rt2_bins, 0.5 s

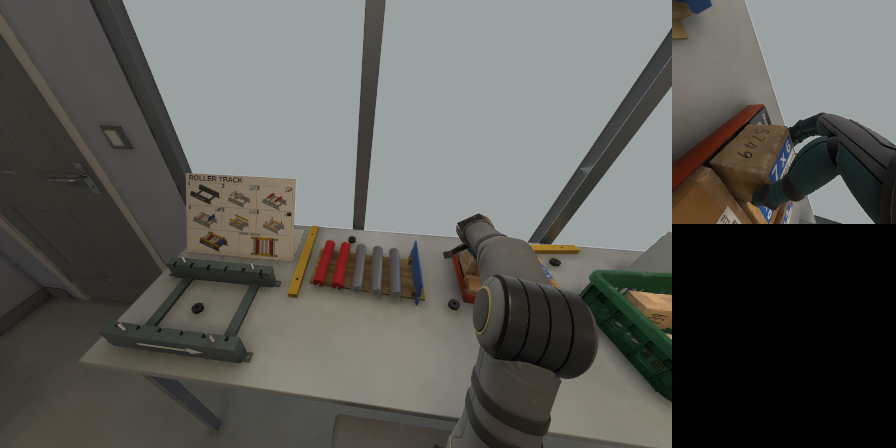R 572 -202 951, -5 -53 -85, 99 -10 0, 67, tips 13 0 105, 18 80 106, 4 80 105. Base. Camera 26 169 1443, 80 10 -60, 12 -99 0

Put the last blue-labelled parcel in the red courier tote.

0 128 128 107 128 128 128 89 128 128 128 128 128 128 128 128 128 128 128 128
